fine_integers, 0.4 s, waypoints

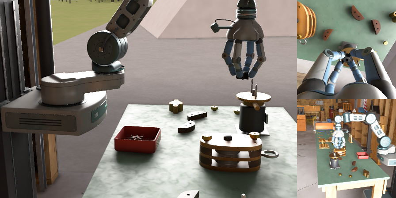R 630 64 205, -1 -1 -100, 45 89 -1, 20, tips 0 -19 158, 28 0 159, 0 20 160, -28 0 160. Base. Camera 549 -1211 449, -16 95 -26, 99 17 0
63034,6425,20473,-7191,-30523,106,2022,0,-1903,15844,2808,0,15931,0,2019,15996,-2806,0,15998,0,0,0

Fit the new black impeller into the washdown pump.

67038,9131,19473,-6863,-30671,60,534,0,-1761,15694,2476,0,15637,0,1687,15621,-2489,0,15667,-3,0,-5
